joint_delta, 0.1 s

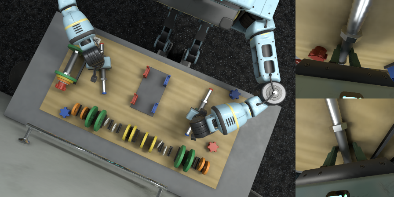R joints 138 54 -120 108 -85 73 22, 495 -299 28, 0 0 -100, 47 -88 1, 47. L joints 118 37 -97 83 105 -101 40, 504 237 28, -41 4 -91, -10 -99 0, 25. Torso joints 362. Base. Camera 664 36 1160, -10 -5 -99, -40 92 -1

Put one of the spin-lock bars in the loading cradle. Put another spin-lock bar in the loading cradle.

R499500500500500500500460 L500500500500500500499475 B500500500
